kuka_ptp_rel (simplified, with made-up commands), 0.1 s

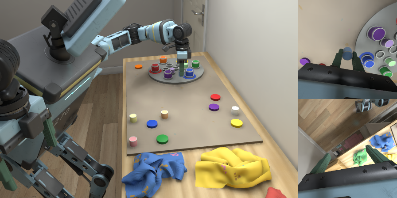R joints 40 119 23 112 130 -104 31, 342 -403 1125, 0 0 -100, 0 100 0, 110. L joints 110 81 -67 103 91 -101 36, 448 488 905, -1 -1 -100, -24 97 -1, 29. Torso joints 331. Base. Camera 700 -668 1484, -30 79 -53, 95 32 -6

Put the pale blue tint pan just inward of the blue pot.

L: PTP_REL {A1 -0.34, A2 1.47, A3 0.57, A4 -2.74, A5 -0.08, A6 -0.07, A7 -4.50}
L: GRIP(0.0)
